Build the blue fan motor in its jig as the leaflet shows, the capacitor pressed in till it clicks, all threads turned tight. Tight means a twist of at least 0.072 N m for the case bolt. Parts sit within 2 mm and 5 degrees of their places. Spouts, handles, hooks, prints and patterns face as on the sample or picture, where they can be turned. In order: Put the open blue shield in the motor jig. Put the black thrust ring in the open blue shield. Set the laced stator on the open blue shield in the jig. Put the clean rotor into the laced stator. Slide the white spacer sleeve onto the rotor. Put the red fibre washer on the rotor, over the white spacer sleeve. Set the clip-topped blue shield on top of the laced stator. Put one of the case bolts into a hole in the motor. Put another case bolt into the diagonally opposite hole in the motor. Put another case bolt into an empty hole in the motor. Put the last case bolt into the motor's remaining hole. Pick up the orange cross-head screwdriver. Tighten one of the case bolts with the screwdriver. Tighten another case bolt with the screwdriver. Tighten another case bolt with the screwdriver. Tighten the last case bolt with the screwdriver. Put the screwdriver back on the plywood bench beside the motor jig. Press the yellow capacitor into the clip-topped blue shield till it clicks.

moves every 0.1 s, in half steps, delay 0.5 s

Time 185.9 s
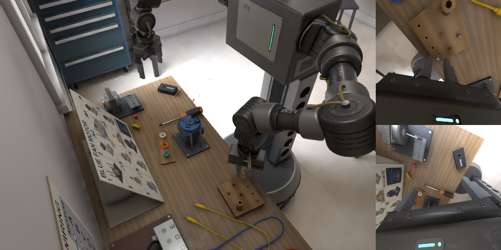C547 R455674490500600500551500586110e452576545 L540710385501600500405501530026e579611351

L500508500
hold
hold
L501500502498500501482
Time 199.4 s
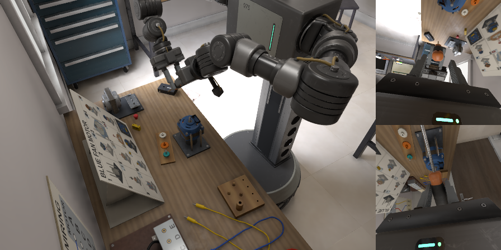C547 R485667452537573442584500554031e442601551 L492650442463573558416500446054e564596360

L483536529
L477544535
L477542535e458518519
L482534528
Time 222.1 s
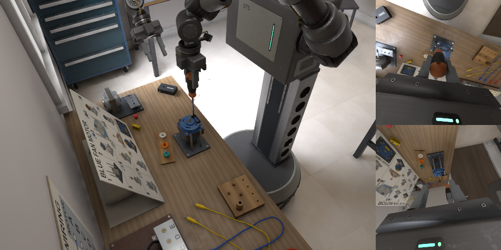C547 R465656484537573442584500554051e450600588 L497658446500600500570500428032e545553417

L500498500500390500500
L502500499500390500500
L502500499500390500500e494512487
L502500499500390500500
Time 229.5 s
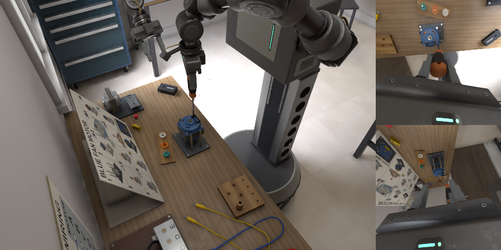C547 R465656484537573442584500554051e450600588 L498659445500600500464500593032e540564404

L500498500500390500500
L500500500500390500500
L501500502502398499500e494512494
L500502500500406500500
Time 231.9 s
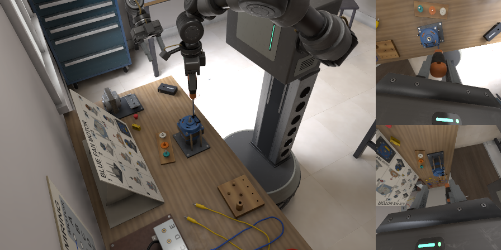C547 R465656484537573442584500554051e450600588 L498659445500600500513500599032e540561407

L500502500500612500500
L500502500500614500500e507486519
L500502500500614500500
L500502500500612500500
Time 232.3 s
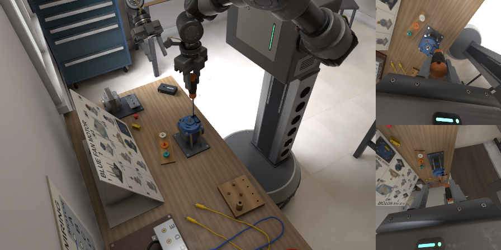C547 R465656484537573442584500554051e450600588 L498660445500600500581500559032e542558410

L500502500500614500500e506486520
L500502500500614500500
L500502500500590500500
L501502502500546500500
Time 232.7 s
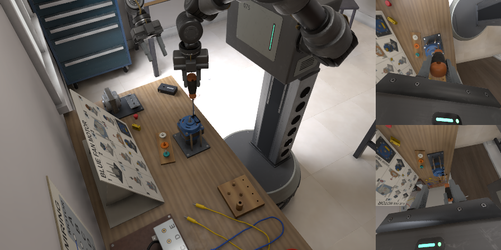C547 R465656484537573442584500554051e450600588 L497660445500600500598500482032e543556414

hold
hold
L500496500500500500500
L500492500500494500500
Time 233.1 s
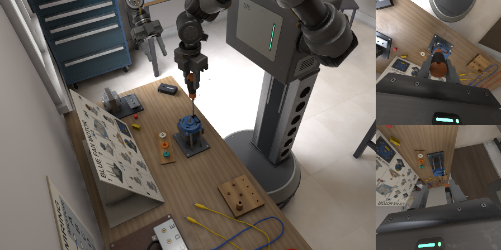C547 R465656484537573442584500554051e450600588 L497660446500600500556500417032e544553417

L500492500500458500500
L500496500500416500500e497506488
L500500500500394500500
L500500500501390502500
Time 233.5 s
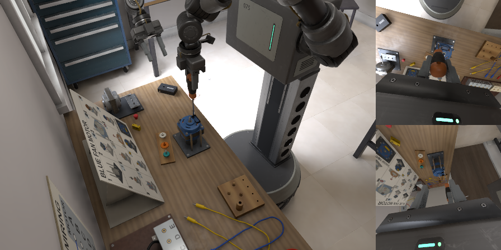C547 R465656484537573442584500554051e450600588 L497660446500600500546500411032e544553418

L501500497500390500500e496512482
L501498497500390500500
L500498500500392500500
L501498502501390502500
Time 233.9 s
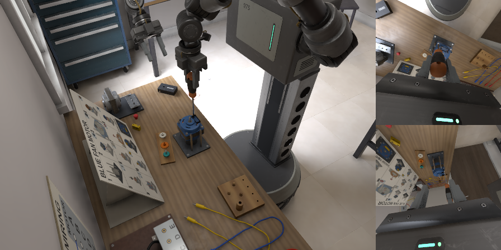C547 R465656484537573442584500554051e450600588 L497659446500600500576500435032e544554416

L502500499500388500500e495512484
L502500499500390500500
L500500500500392500500
L500498500500392500500
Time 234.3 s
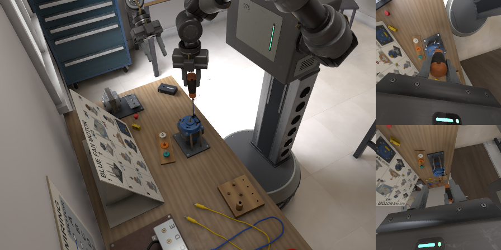C547 R465656484537573442584500554051e450600588 L497659445500600500600500507032e543557412

L500500500500390500500e495512489
L502500499500390500500
L503500501500390500500
L503498501500392500500
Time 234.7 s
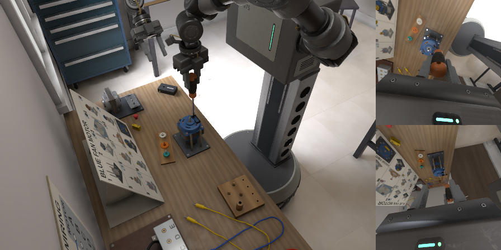C547 R465656484537573442584500554051e450600588 L497659445500600500566500575032e541560408

L501500502500400500500e493512493
L500502500500418500500
L500504500500464500500
L500504500500516500500
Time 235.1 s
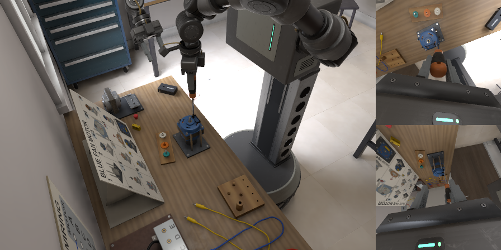C547 R465656484537573442584500554051e450600588 L498659445500600500494500600032e540563405

L500504500500564500500
L500504500500596500500e506486513
L500502500500612500500
L500502500500616500500
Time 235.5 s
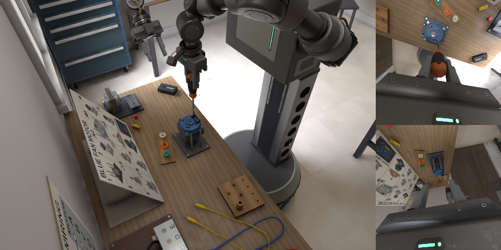C547 R465656484537573442584500554051e450600588 L498659445500600500435500576032e539565403

L500502500500614500500
L500502500500614500500e507484515
L500502500500614500500
L500502500500612500500
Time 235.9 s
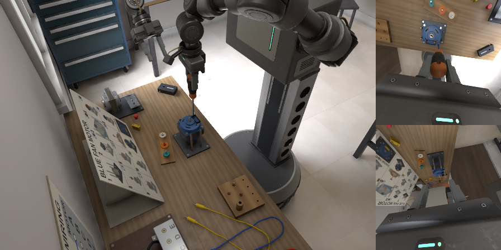C547 R465656484537573442584500554051e450600588 L498660445500600500479500598032e540563406

L500498500500458500500
hold
hold
hold
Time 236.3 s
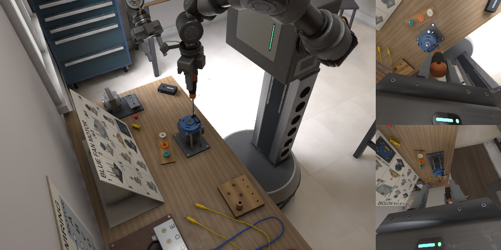C547 R465656484537573442584500554051e450600588 L498660445500600500557500582032e541560408

hold
hold
L501500502499514498500
L500502500499530498500
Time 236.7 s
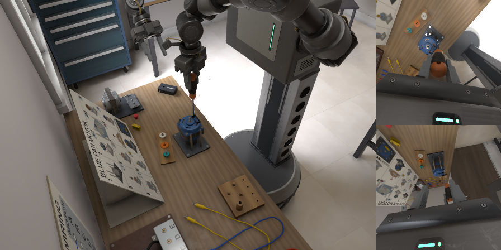C547 R465656484537573442584500554051e450600588 L497660445500600500551500586032e541561407

L500502500500536500500e503492508
L502502499500534500500
L503502501500522500500
hold
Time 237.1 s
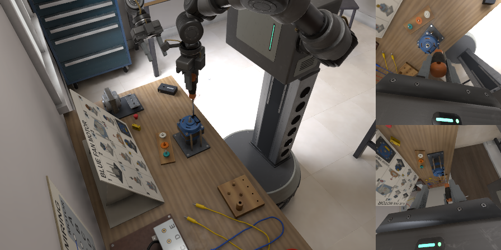C547 R465656484537573442584500554051e450600588 L497660445500600500550500586032e541561407

hold
L500500500500492500500
L500498500500484500500
L500494500502486499500
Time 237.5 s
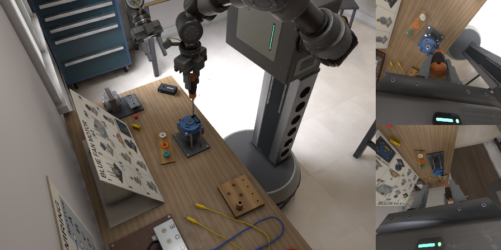C547 R465656484537573442584500554051e450600588 L498660445500600500569500573032e541560409

L500488500500492500500
L501476502501482502500
L503466498501468502500
L513462480500460500500
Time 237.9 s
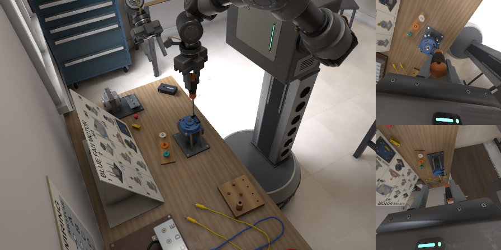C547 R465656484537573442584500554051e450600588 L498660445500600499567500574032e541560409

L522464460500460500500
L530476443500460500500
L534490438500460500500e542494455
L529498451500458500500e532498464
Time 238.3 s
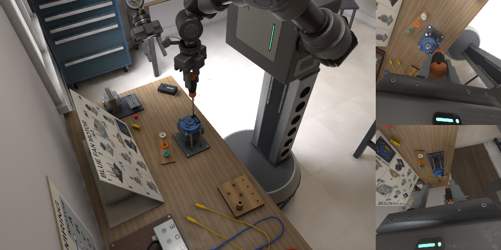C547 R465656484537573442584500554051e450600588 L498656446500600500558500582032e543558408

L519500469499456498500e520500476
L509502485499450498500e506504487
L504502495500442500500
L500502500500436500500
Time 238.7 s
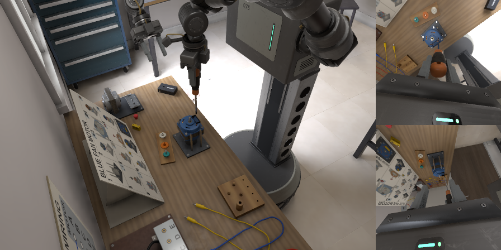C547 R465656484537573442584500554051e450600588 L502650437500600500532500595032e551556399

L500504500500434500500
L500504500500436500500
L501504502500436500500
L501502502500436500500e496504498
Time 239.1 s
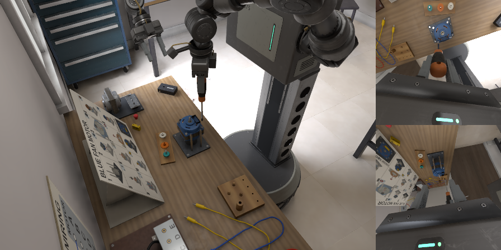C547 R465656484537573442584500554051e450600588 L506651431500600500499500600032e554557395

L501504502500434500500
L501504502500434500500
L500504500500434500500
L500502500500434500500
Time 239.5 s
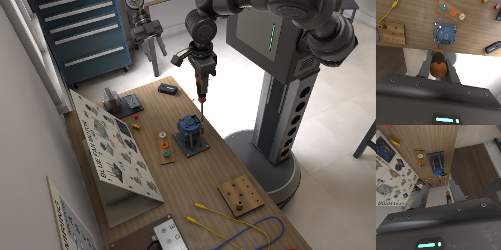C547 R465656484537573442584500554051e450600588 L506652431500600500454500589032e552559393

L500502500500436500500e499506498
L501504502500434500500
L500504500500434500500
L500502500500434500500
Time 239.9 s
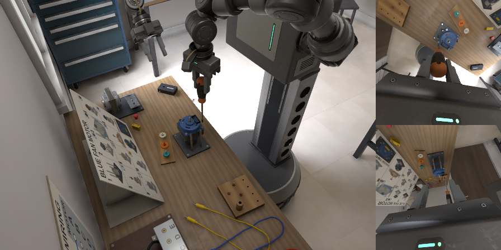C547 R465656484537573442584500554051e450600588 L506653431500600500419500558032e551561392

L500502500500436500500
L501504502500434500500e496504498
L503504501500436500500
L500502500500434500500
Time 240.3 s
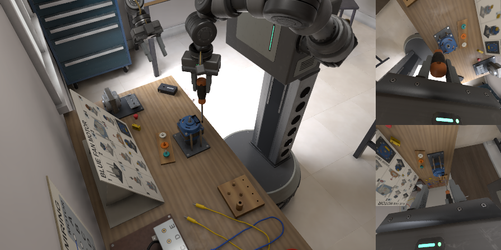C547 R465656484537573442584500554051e450600588 L506653431500600500401500515032e550563391

L500502500500434500500
L500504500500434500500
L500504500500436500500e496506498
L500504500500436500500
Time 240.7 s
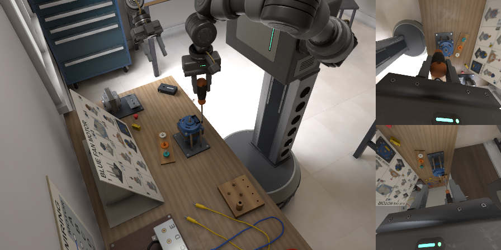C547 R465656484537573442584500554051e450600588 L506654431500600500405500468032e549564390

L501502502500434500500
L501502502500434500500
L500504500500438500500
L500502500500462500500e498502501
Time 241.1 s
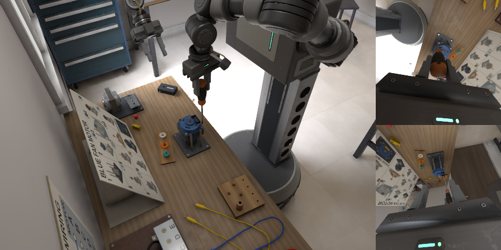C547 R465656484537573442584500554051e450600588 L506655431500600500429500429032e548567389

L500500500500486500500
hold
hold
L500502500
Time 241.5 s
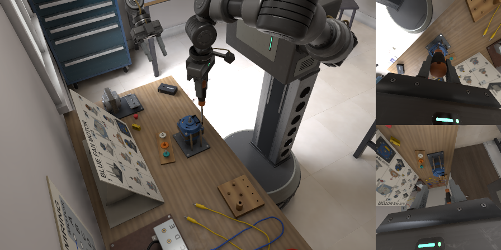C547 R465656484537573442584500554051e450600588 L506656431500600500469500405032e547569388

L499506498
L499508498
L500508500
L500506500
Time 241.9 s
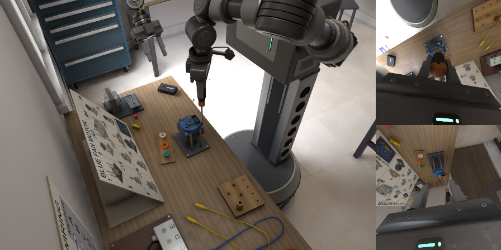C547 R465656484537573442584500554051e450600588 L505656431500600500480500402032e547568389

L500506500500502500500
L500504500500516500500
L501502502502536499500
L503502501502566499500
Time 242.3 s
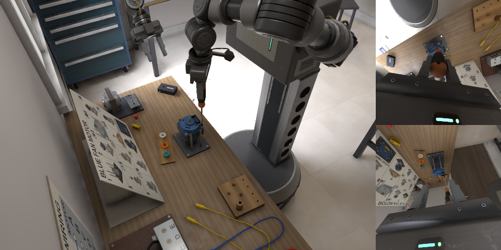C547 R465656484537573442584500554051e450600588 L505658431500600500480500402032e547569388

L503502501502594499500e505490504
L503502501502608499500
L503502501502612499500
L503502501502612499500e504490507
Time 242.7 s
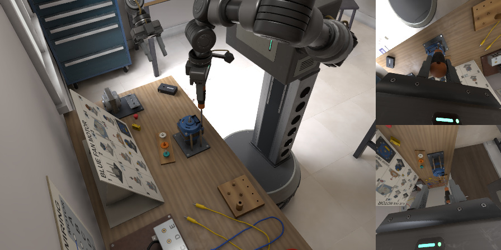C547 R465656484537573442584500554051e450600588 L505659431500600499473499404032e546570389

L500504500501610497500
L500502500499610498500
L502500499500610500500
L502502499502612499500e506490506
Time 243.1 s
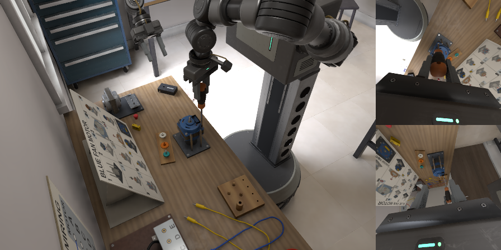C547 R465656484537573442584500554051e450600588 L505659431499600500419499441032e547568389

L502502499502610499500
L500500500500610500500
L500500500500610500500e502488511
L500502500500610500500
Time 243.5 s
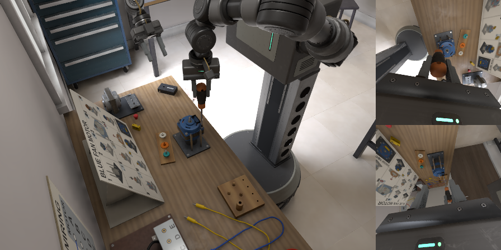C547 R465656484537573442584500554051e450600588 L505659431500600499401500516032e548566391

L500502500500612500500
L500500500500612500500
L499500498500612500500e505488511
L500502500500612500500
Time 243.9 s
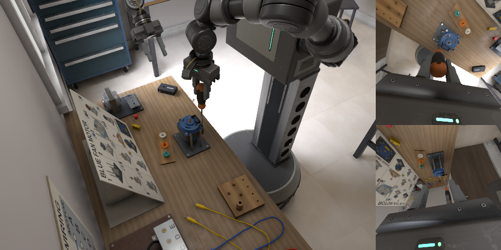C547 R465656484537573442584500554051e450600588 L505659431500600500442500581032e549563393

L500502500500610500500
L500500500500612500500e503490512
L500500500500610500500
L500502500500612500500
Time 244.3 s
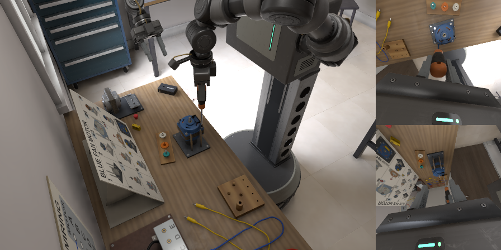C547 R465656484537573442584500554051e450600588 L505659431500600500517500599032e550561394

L500502500500610500500e501488513
L498500501500610500500
L498500501500612500500
L498502501500612500500
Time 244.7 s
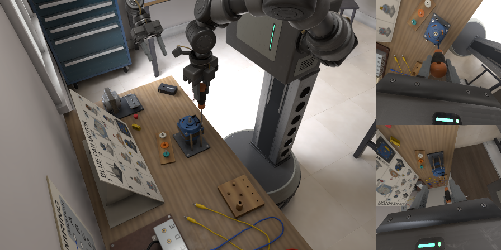C547 R465656484537573442584500554051e450600588 L505659431500600500582500557032e550559397

L500502500500612500500e504490514
L501500502500612500500
L501500502500604500500
L500500500500566500500
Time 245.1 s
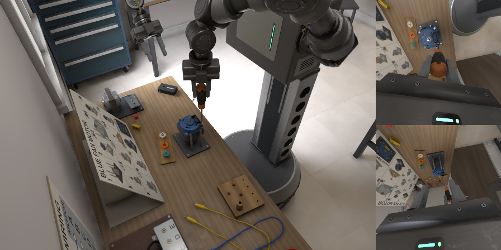C547 R465656484537573442584500554051e450600588 L505659431500600500598500482032e551557399

L500500500
hold
L500500500500500500500
hold
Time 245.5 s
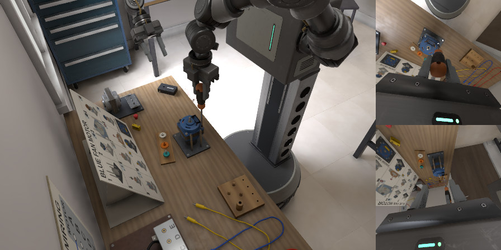C547 R465656484537573442584500554051e450600588 L505659431500600500555500417032e551555402

hold
L500498500500502500500
L500494500500496500500
L500494500500458500500
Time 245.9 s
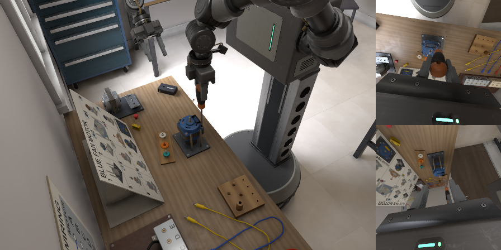C547 R465656484537573442584500554051e450600588 L505659431500600500538500407032e551554402

L502496499500416500500e502504492
L502498499501394502500
L500498500501392502500
L500500500500392500500e495508489
L500500500500392500500
L502500499500390500500
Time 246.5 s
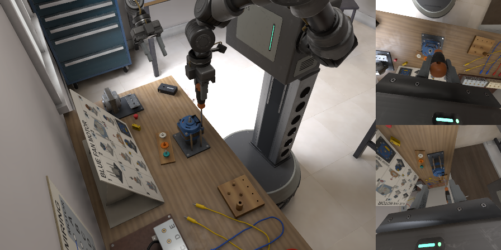C547 R465656484537573442584500554051e450600588 L505658431500600500555499416032e551555401

L502498499500390500500e498510489
L502498499500392500500
L500500500500392500500
L500500500500390500500e496508490
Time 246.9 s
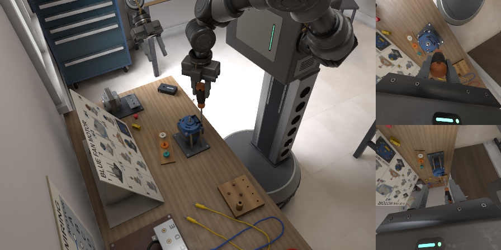C547 R465656484537573442584500554051e450600588 L505658431500600500598500478032e551557399

L500500500500390500500
L501498502498390501500
L503500501498390501500e499510491
L502498499500390500500
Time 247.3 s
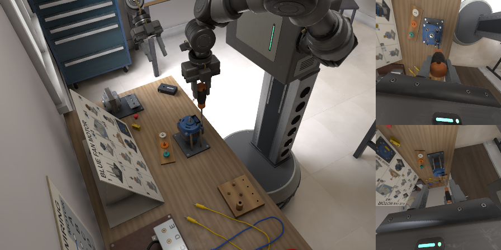C547 R465656484537573442584500554051e450600588 L505658431500600500585500553032e550559396

L501498502500390500500
L500498500500390500500e496508493
L500500500500392500500
L500500500500392500500
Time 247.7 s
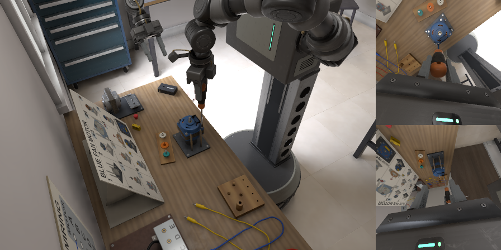C547 R465656484537573442584500554051e450600588 L505658431500600500522500598032e549561394

L501500502500390500500e497510492
L501500502500390500500
L503498501500390500500
L500498500500390500500e496508493
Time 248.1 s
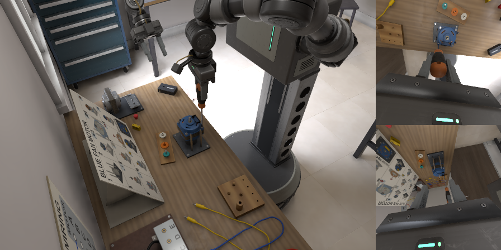C547 R465656484537573442584500554051e450600588 L505658431500600500447500585032e549563392

L500500500500392500500
L500502500500400500500
L500502500500416500500e498508497
L500504500500464500500
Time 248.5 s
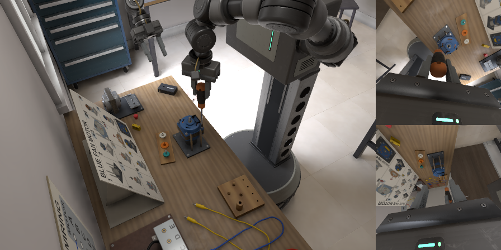C547 R465656484537573442584500554051e450600588 L505658431500600500403500522032e548566390

L501504502500516500500
L503504501500564500500
L502502499500592500500
L502502499502606499500e504490507
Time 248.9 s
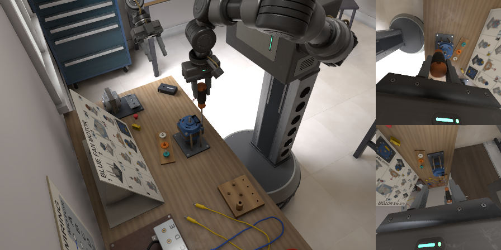C547 R465656484537573442584500554051e450600588 L505659431500600500413500451032e547568389

L500502500500608500500
L500502500500610500500
L500502500500608500500
L500502500500608500500e502488511
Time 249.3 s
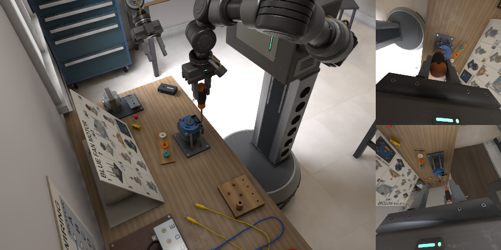C547 R465656484537573442584500554051e450600588 L505659431500600500405500468032e547567390

L500502500500610500500
L500502500500610500500
L500502500500608500500e504492510
L500502500500608500500
